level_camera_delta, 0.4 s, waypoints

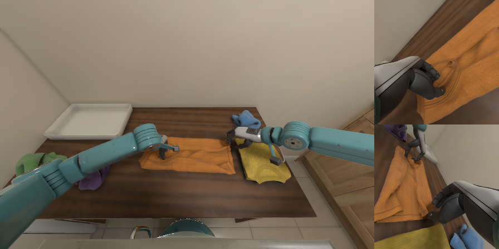R 209 477 304, -16 98 13, -76 -20 61, 21, tips 15 29 124, 21 65 125, 4 65 125. L -107 525 278, 1 97 -23, 3 -23 -97, 21, tips 15 -29 124, 21 -65 126, 4 -65 125. Base. Head 0 49. Camera 1353, 0 75 66, 100 0 0

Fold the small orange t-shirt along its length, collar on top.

R499499499497492497499t500500500i500500500m500500500 L520497435508552498501t500500500i500499500m500500500 B500500500 E501500
